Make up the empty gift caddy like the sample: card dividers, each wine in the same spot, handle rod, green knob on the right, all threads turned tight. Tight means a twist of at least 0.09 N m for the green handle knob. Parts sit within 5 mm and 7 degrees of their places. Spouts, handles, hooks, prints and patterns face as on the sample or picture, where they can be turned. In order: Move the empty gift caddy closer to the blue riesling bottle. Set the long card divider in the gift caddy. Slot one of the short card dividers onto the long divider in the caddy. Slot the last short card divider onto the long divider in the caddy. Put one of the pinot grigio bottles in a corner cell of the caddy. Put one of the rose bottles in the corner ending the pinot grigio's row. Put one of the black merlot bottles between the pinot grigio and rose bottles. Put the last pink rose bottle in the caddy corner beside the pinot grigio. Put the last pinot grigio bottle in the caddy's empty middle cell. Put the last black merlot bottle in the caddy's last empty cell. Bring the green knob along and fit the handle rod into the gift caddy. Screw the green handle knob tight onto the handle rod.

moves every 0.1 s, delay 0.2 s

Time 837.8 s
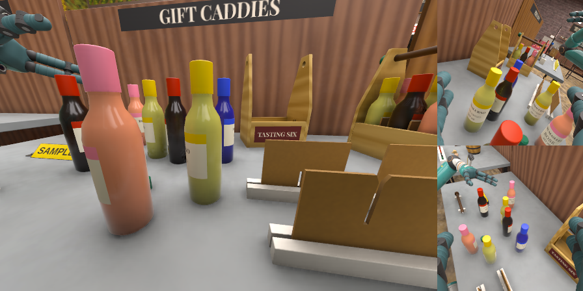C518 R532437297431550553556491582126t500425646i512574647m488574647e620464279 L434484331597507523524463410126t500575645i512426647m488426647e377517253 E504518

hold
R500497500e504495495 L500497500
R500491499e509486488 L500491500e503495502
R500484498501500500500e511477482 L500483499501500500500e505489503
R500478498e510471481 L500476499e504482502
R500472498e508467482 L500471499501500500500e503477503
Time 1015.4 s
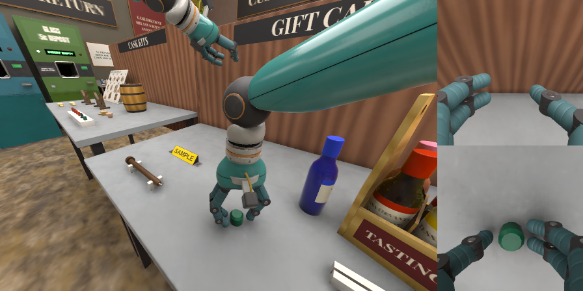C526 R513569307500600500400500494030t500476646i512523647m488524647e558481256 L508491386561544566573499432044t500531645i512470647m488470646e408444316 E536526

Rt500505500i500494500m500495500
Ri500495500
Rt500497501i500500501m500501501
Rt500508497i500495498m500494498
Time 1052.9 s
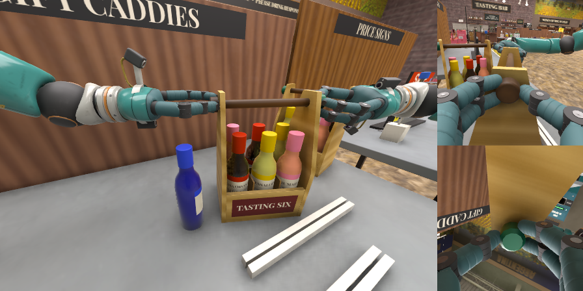C526 R554514327401500490510518402019t500482645i512517646m488520646e625511260 L498515320599502511511500401017t500517644i512483645m488483646e403471265 E489526

R500499500500500500500
hold
R500500500
hold
hold
L500500500
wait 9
Rt500513495i500490497m500488496
Rt500501500i500499500m500499500
Rt500499500i500501500m500501500
Rt500498500i500502500m500502500
Rt500497500i500503500m500503500
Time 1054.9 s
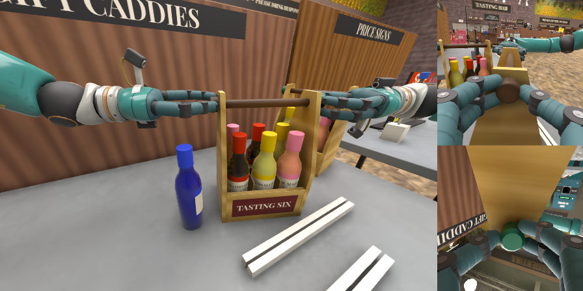C526 R554514327401500490510514402024t500479645i512519646m488522647e625511260 L498515320599502511511500401017t500517644i512483645m488483646e403471265 E489526

Rt500495500i500507500m500505500
Rt500495500i500508500m500505500
Rm500502500
Rt500498500i500502500
Rm500499500
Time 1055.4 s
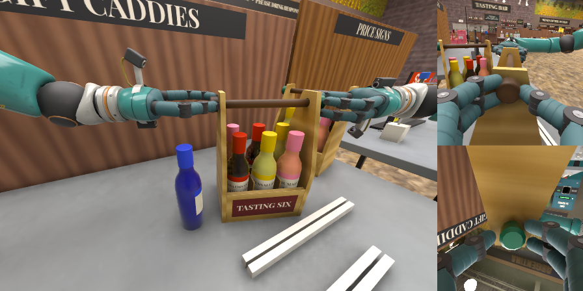C526 R554514327401500490510514402035t500474645i512526647m488527647e625511260 L498515320599502511511500401017t500517644i512483645m488483646e403471265 E489526

R501499500504500500500
R502498500511500501500
R502498500523500503500
R501498500539500505500
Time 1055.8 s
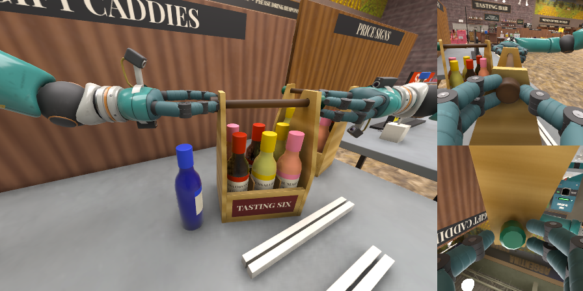C526 R554514327401500490510522403036t500473645i512526647m488526647e625511260 L498515320599502511511500401017t500517644i512483645m488483646e403471265 E489526

R500498500549500505500
R500499499553500505500
R500499499554500506500
R500500499553500506500
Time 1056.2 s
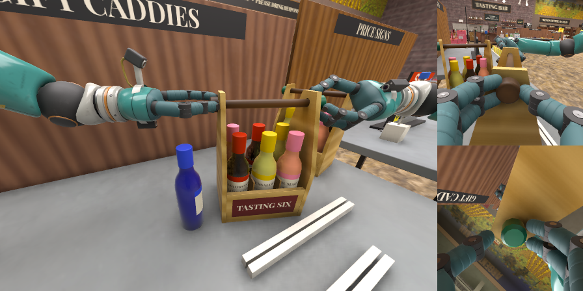C526 R554513327401500490506585447036t500473645i512526647m488526647e622517259 L498515320599502511511500401017t500517644i512483645m488483646e403471265 E489526

R500500500553500506500
R500499499554500506500
R500499499554500506500
R500500499554500506500
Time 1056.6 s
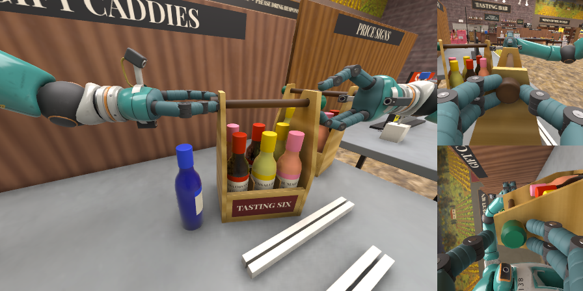C526 R554513327401500490498599515036t500473645i512526647m488526647e616524259 L498515320599502511511500401017t500517644i512483645m488483646e403471265 E489526

R500500500554500506500e489510501
R500500500553500506500
R500500500553500506500
R500500500554500506500
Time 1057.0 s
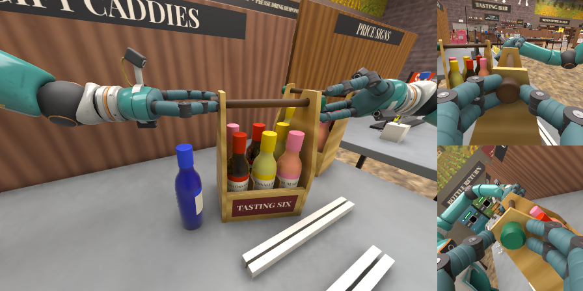C526 R554513327401500490491556582036t500473645i512526647m488526647e611529259 L498515320599502511511500401017t500517644i512483645m488483646e403471265 E489526

R500501500554500506500
R500501500554501505500
R500501500553501505500
R500501500554500505500
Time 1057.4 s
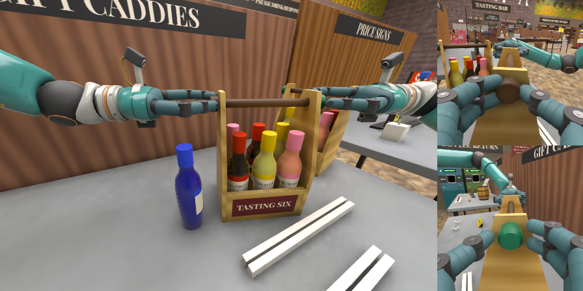C526 R554514326400500490490478597036t500473645i512526647m488526647e604533260 L498515320599502511511500401017t500517644i512483645m488483646e403471265 E489526

R500500501554499506500e495500503
R500500501554499506500e499498502
R500500501553500505500e498500501
R499501501553501505500e499500500
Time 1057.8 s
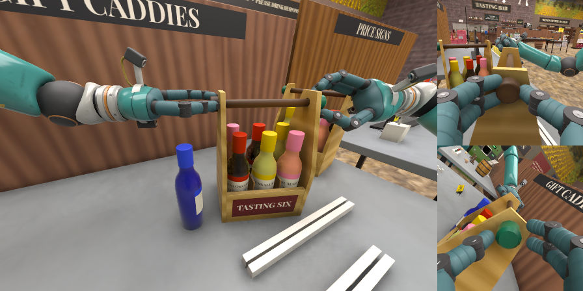C526 R555514327401499489495414550036t500473645i512526647m488526647e601534261 L498515320599502511511500401017t500517644i512483645m488483646e403471265 E489526

R500500501554500506500e500500500
R501500501554500506500e502499501
R500501501553500505500
R500499501554500505500e500499501
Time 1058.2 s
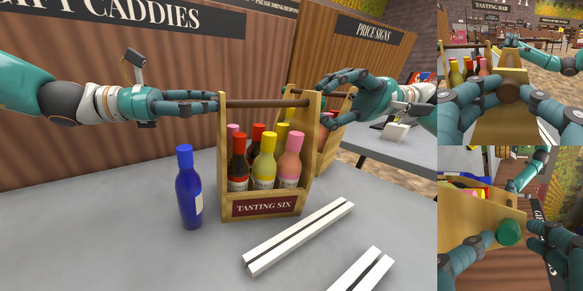C526 R554514327401499490504404472036t500473645i512526647m488526647e601534261 L498515320599502510510500401017t500517644i512483645m488483646e403471265 E489526

R499498500554500506500
R500499500554500506500e501499500
R500499501554500506500e502499500
R501499501554500505500
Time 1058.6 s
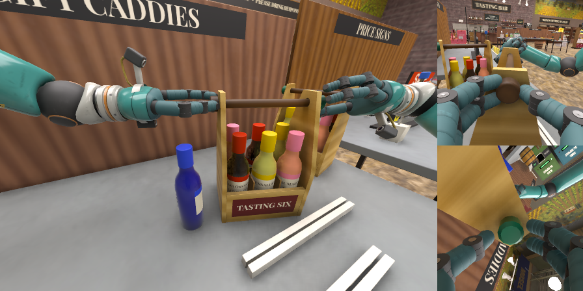C526 R554514327401500490510465407036t500473645i512526647m488526647e600534262 L498515320599502511511500401017t500517644i512483645m488483646e403471265 E489526

R500499500543500504500
R499499500522500502500
R500500500506500501500
hold
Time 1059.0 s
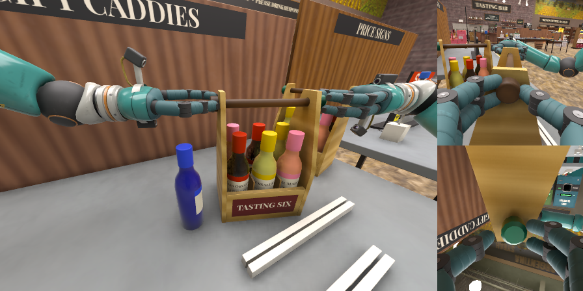C526 R554513327401500489510514401036t500473645i512526647m488526647e598534263 L498515320599502511511500401017t500517644i512483645m488483646e403471265 E489526

hold
R498503499t500507500i500493500m500492500
R496505498t500502500i500498500m500498500
Rt500510497i500492498m500492498
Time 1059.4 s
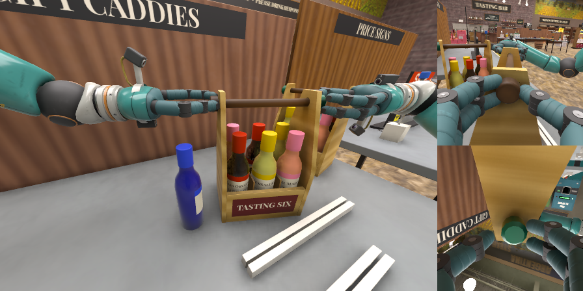C526 R554514327401500489510514402033t500475645i512525647m488525647e598534263 L498515320599502511511500401017t500517644i512483645m488483646e403471265 E489526

Rt500505500i500495500m500495500
R500500500t500503501
R500500500499500500500t500503499i500498499m500497499
R499500500492500499500t500514494i500490496m500489496
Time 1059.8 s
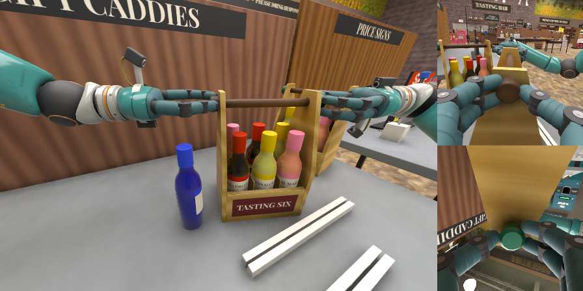C526 R553515327401500489510514402024t500479645i512520647m488521647e598535262 L498515320599502511511500401017t500517644i512483645m488483646e403471265 E489526

R499501500483500498500t500523488i500483493m500482492
R500501500468500497500t500523488i500483493m500481492
R500501500453500495500t500523489i500482493m500480492
R500501499447500494500
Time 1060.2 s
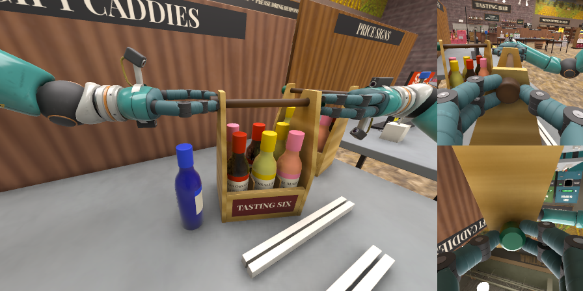C526 R553515327401500490510487401020t500482644i512518645m488519646e599535262 L498515320599502511511500401017t500517644i512483645m488483646e403471265 E489526

R501501499446500494500e515494495
R500501499447500495500
R500501499447500495500
R500501499446500494500
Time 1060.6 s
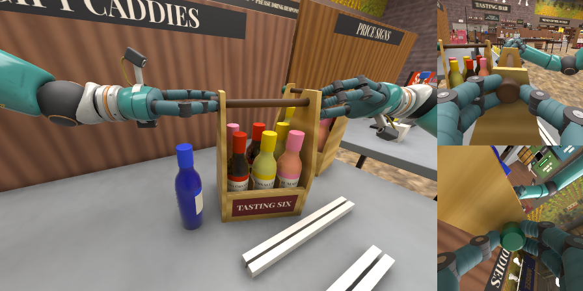C526 R553515327401499490507419442020t500482644i512518645m488519646e605532260 L498515320599502511511500401017t500517644i512483645m488483646e403471265 E489526

R500501499446500494500e516490496
R500501499446500494500
R501501499446500494500
R500501499446500494500
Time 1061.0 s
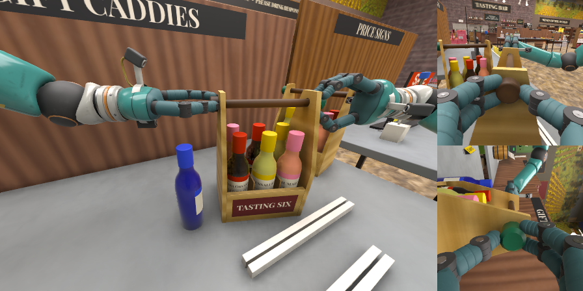C526 R553515326401499490498404529020t500482644i512518645m488519646e611529258 L498515320599502511511500401017t500517644i512483645m488483646e403471265 E489526

R500501499446500494500
R500501499446500494500e515486498
R500502499446499494500
R500502499446499494500
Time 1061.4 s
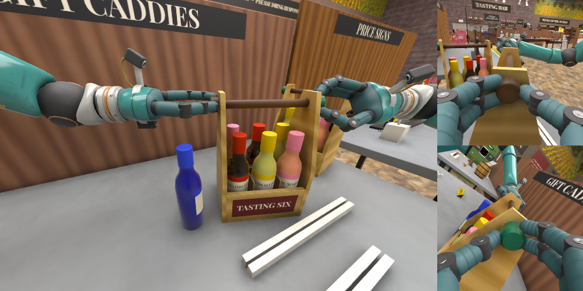C526 R553515326400499490492447584019t500482644i512518645m488519646e617524257 L498515320599502511511500401017t500517644i512483645m488483646e404471265 E489526

R500502499446499494500
R500502499446499494500e508491500
R500502500446499493500e503498500
R500502500446499493500e502498500
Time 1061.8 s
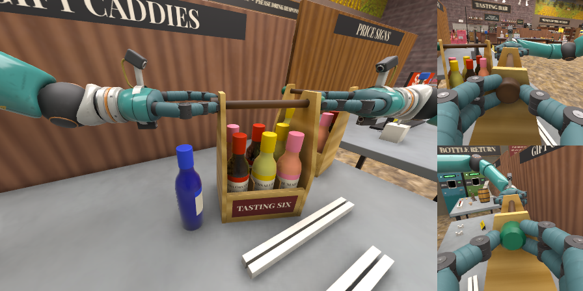C526 R553514326401499490490525596020t500482644i512519645m488519646e621519258 L498516320599502510511500401017t500517644i512483645m488483646e404471265 E489526

R500502499446500494500e502498500
R500502499446500494500e500500499 Lt500474487m500525488
R500502500446499494500e498501501
R500502500446499494500e499500502
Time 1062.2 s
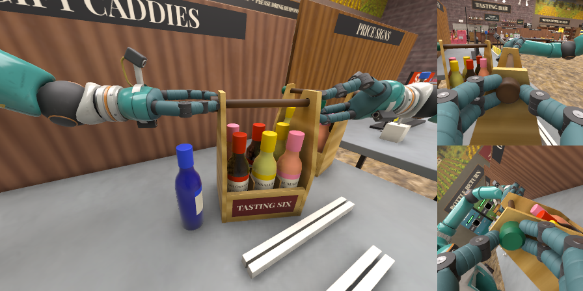C526 R553514326400499491495588547020t500482644i512518645m488519646e622518257 L498515320599502511511500401017t500517644i512483645m488483646e404471265 E489526

R500502499446499494500e500500501
R500502499447499494500e499501500
R501502500447499494500e498502500
R500502500446499494500e500498501
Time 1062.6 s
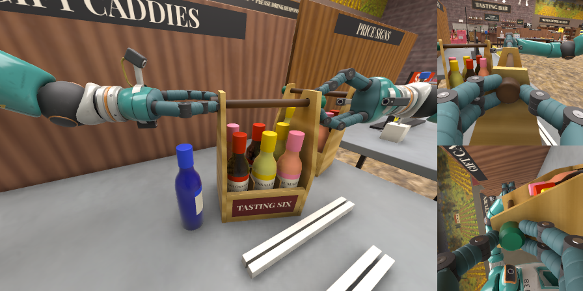C526 R553514327400500490503595468020t500481644i512518645m488519646e622518258 L498515320599502510510500401017t500518644i512483645m488483646e403471265 E489526

R500502500446500494500
R501503500446500494500
R501503500450500495500
R500502500469500497500
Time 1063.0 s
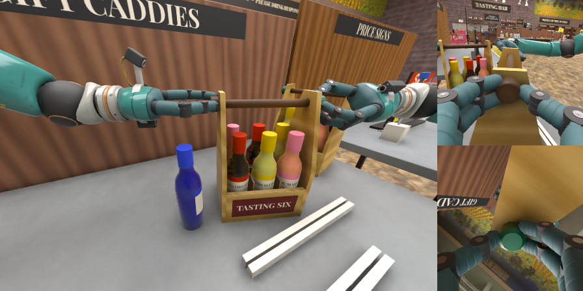C526 R553514327400500490509541409019t500481644i512517645m488519646e624514259 L498515320599502510510500401017t500518644i512483645m488483646e404471265 E489526

R500502500489499498500
hold
hold
R500500500500500500500
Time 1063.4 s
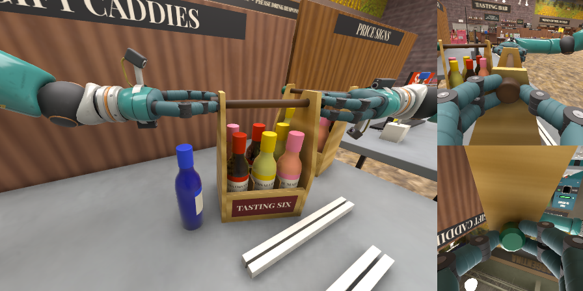C526 R553514327401500490510514401019t500482644i512518645m488519646e625512259 L498515320599502510510500401017t500518644i512483645m488483646e404471265 E489526

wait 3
Rt500520491i500486495m500483494
Rt500509497i500494498m500493498
Rt500499500i500501500m500501500
Rt500498500i500501500m500502500
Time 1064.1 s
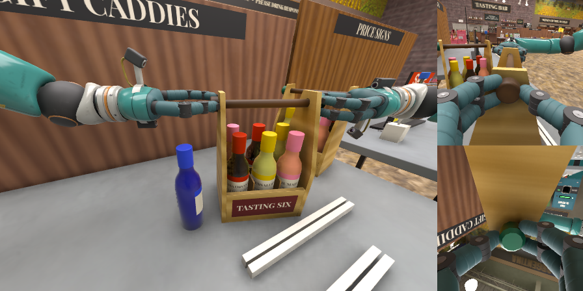C526 R553514327401500490510514401022t500480644i512519646m488520646e625512259 L498515320599502510510500401017t500518644i512483645m488483646e403471265 E489526

Rt500497500i500502500m500502500
Rt500497500i500503500m500503500
Ri500503500
hold
Rt500498500i500503500m500502500
Rt500497501m500502500
Ri500502501
R502501500507500501500t500498501i500502501
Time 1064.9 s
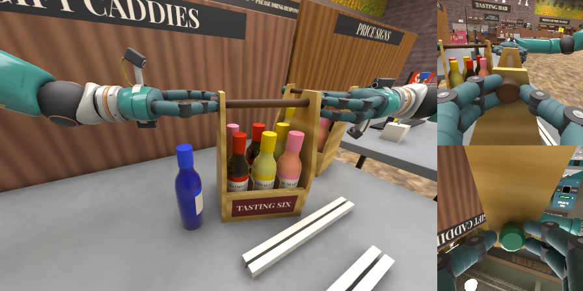C526 R553514327401500490510514401032t500475645i512524646m488525646e625512259 L498515320599502510510500401017t500518644i512483645m488483646e403471265 E489526

R504501500515500502500m500501500
R503501500530500503500t500499500
R501500500545501505500
R500499500551500506500
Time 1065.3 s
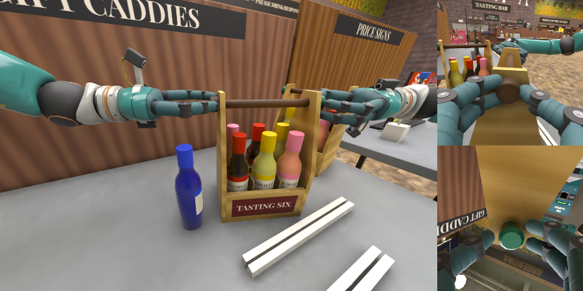C526 R554515327401500490510538408035t500473645i512526647m488526646e623514259 L498515320599502510510500401017t500518644i512483645m488483646e403471265 E489526

R500499499553500505500
R500499499554500505500
R500500499554500506500
R500500500553500506500
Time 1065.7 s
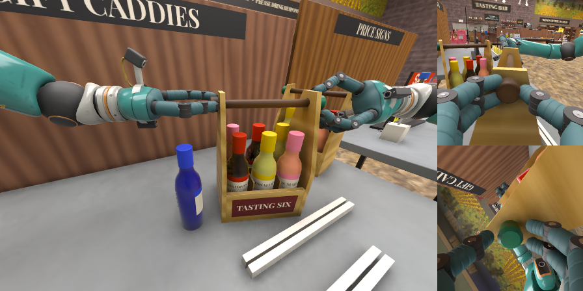C526 R554514327401500490504593463036t500473645i512526647m488526646e619521258 L498515320599502510510500401017t500518644i512483645m488483646e403471265 E489526

R500500500553500506500
R500500499554500506500
R500500499554500506500
R500500499553500506500
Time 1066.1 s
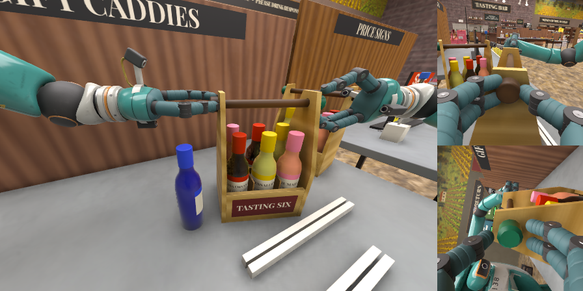C526 R554515326401500490495590543036t500473645i512526647m488526646e613527258 L498515320599502510510500401017t500518644i512483645m488483646e403471265 E489526

R500500500554500506500
R500501500554501506500
R500501500553501505500e490506501
R500501500553500505500
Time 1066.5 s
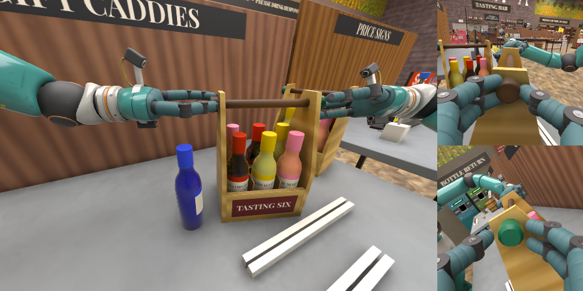C526 R554515326401499490490530595036t500473645i512526647m488526646e606532259 L498515320599502510510500401017t500518644i512483645m488483646e403471265 E489526

R500500500554500506500
R500501500554500506500
R500501501554500505500e493503503
R500501501553500505500e499500502
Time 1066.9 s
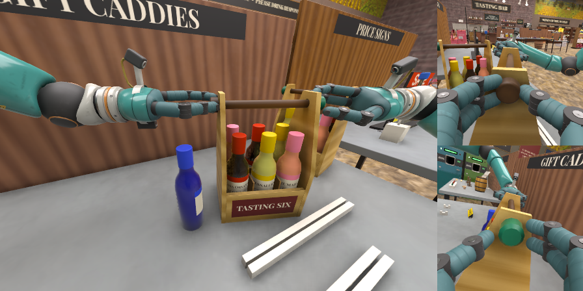C526 R554515326401499490492451587036t500473645i512526647m488526646e601534260 L498516320599502510510500401017t500518644i512483645m488483646e404471265 E489526

R500500501554500505500e501499501
R500499501554500505500e501499501
R500500501553500506500
R500501501554500506500e500500500
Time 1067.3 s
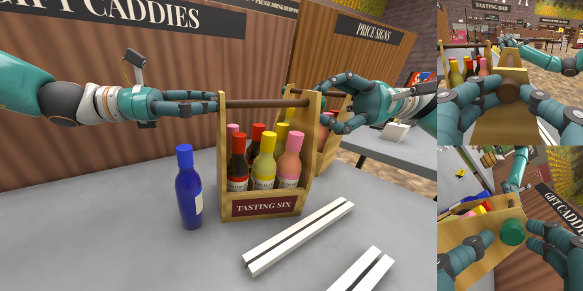C526 R554515326401500490498403524036t500473645i512526647m488526646e601534261 L498515320599502510510500401017t500518644i512483645m488483646e403471265 E489526

R500500501554500505500
R500500500553500505500e503498500
R499499500553500506500
R500500500554500506500e501499500
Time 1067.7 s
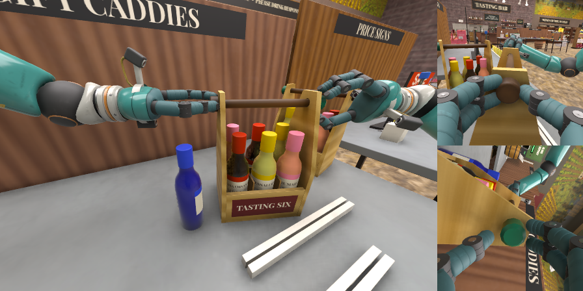C526 R554515327401500490506416446036t500473645i512526647m488526646e601534261 L498515320599502510510500401017t500518644i512483645m488483646e403471265 E489526

R500499501554500506500e501499500
R501499501554501505500
R500499500552501505500
R499499500535500503500
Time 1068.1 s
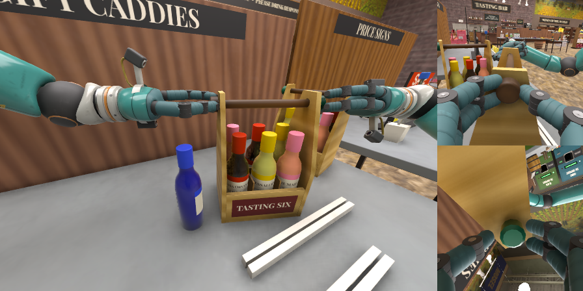C526 R554515327401500490510482402036t500473645i512526647m488526646e600534261 L498515320599502510510500401017t500518644i512483645m488483646e403471265 E489526

R500500500514500501500
hold
hold
R497499500t500502500i500497500m500498500
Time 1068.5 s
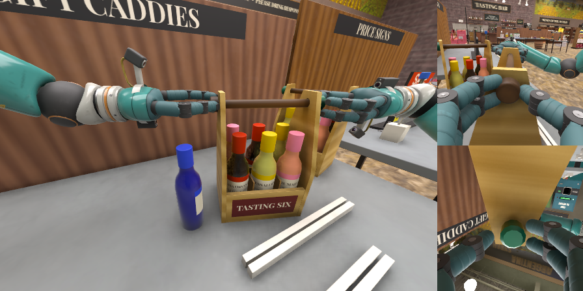C526 R554515327400500490510514402036t500473645i512526647m488526646e598535262 L498515320599502510510500401017t500518644i512483645m488483646e403471265 E489526

R495499500t500511500i500489500m500489500
Rt500503499i500497499m500497499
Rt500512496i500491497m500491497
Rt500520491i500485494m500485494
